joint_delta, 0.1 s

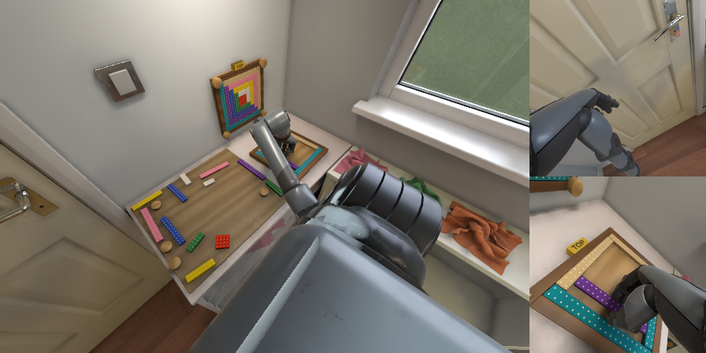R joints 8 17 27 90 -10 -95 63, 433 -569 37, -1 23 -97, -1 -97 -23, 25, tips 16 26 124, 25 68 124, 6 68 125, -13 41 66. L joints 1 45 24 118 49 -90 5, 495 471 236, 0 0 -100, -100 0 0, 96, tips 17 13 122, 29 -106 123, 6 -107 125, -18 -107 121. Torso joints 690. Base. Head -50 51. Camera 99 -59 640, 40 -48 -78, -77 -64 0

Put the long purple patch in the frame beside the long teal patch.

R495488493515492492505501t500500500i500499500r500500500 B500500500 E501500
